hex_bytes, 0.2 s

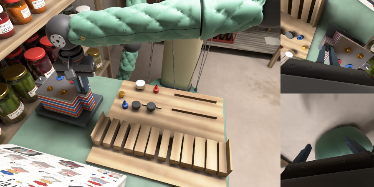R -107 1243 957, 45 87 20, -10 -18 98, 110. L -200 460 445, 0 100 0, -100 0 5, 15. Base. Camera 1441, 0 74 67, 100 1 0

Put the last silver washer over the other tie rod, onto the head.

8008008008008008000007FB802805800800800FFF800800800
